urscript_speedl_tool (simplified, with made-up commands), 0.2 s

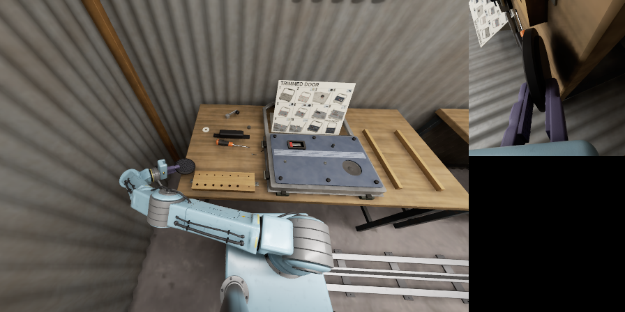R -295 699 404, 81 34 48, -29 94 -18, 15. Base. Head 0 55. Camera 739, 0 82 57, 100 0 0

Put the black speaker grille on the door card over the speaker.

speedl(in_tool([0.026, -0.175, -0.017, 0.00, 0.02, 0.01]), a=5)
rq_move(255)
set_base([0.000, 0.000, 0.00])
set_head([0.00, 0.00])
